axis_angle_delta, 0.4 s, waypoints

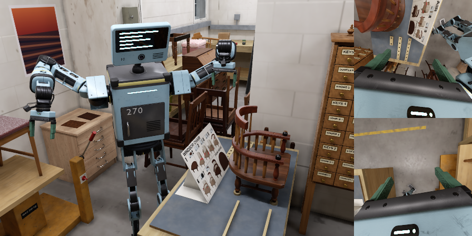R 245 -539 1154, 29 -19 -94, -56 -83 -1, 110. L 247 443 1309, 1 1 -100, -69 -72 -1, 110. Base. Camera 1633 -269 1755, -88 27 -39, 31 95 -2

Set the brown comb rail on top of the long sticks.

done
